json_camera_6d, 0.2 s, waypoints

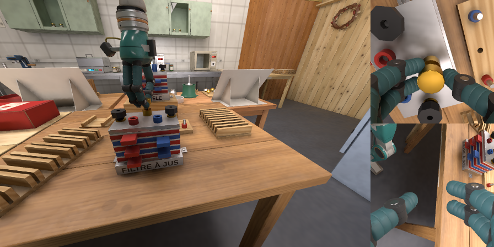R 285 -9 -37, -69 50 53, -28 -86 43, 30, tips 0 -24 145, 12 23 147, -12 23 146. L -106 -62 327, 0 89 45, 18 -45 88, 18, tips 0 19 145, 12 -16 146, -12 -18 147. Base. Head 28 27. Camera 256, 0 -89 -45
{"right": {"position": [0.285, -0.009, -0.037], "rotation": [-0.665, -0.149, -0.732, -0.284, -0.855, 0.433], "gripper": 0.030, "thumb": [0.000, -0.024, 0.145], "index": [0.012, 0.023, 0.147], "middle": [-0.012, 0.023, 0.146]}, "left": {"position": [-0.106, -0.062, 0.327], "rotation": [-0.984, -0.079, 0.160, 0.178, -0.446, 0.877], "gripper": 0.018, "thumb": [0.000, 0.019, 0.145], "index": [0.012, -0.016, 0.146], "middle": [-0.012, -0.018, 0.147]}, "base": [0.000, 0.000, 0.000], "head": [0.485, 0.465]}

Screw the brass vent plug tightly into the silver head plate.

{"right": {"position": [0.285, -0.009, -0.037], "rotation": [-0.661, -0.146, -0.736, -0.294, -0.852, 0.433], "gripper": 0.029, "thumb": [0.000, -0.024, 0.145], "index": [0.012, 0.023, 0.147], "middle": [-0.012, 0.023, 0.146]}, "left": {"position": [-0.106, -0.062, 0.326], "rotation": [-0.504, -0.387, 0.773, 0.864, -0.232, 0.447], "gripper": 0.003, "thumb": [0.000, -0.001, 0.137], "index": [0.012, -0.004, 0.141], "middle": [-0.012, -0.003, 0.141]}, "base": [-0.001, 0.000, 0.000], "head": [0.483, 0.463]}
